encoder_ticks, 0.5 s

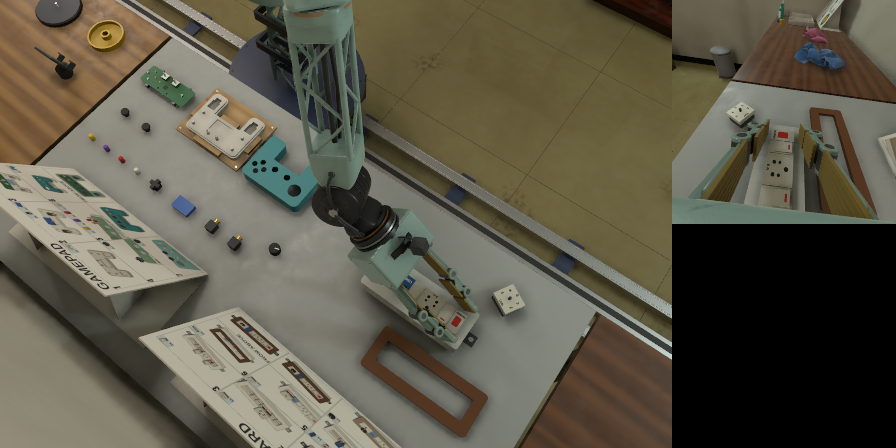R joints 43 67 87 -66 -35 31, 922 -583 69, 77 0 -64, 0 -100 0, 59. Torso joints 228. Base. Camera 925 -902 1124, -26 30 -92, 80 60 -3
2533,2809,3043,1296,1655,2406,59,228,0,0,2048

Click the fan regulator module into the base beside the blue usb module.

2550,2803,2998,1107,1599,2496,65,228,0,0,2048
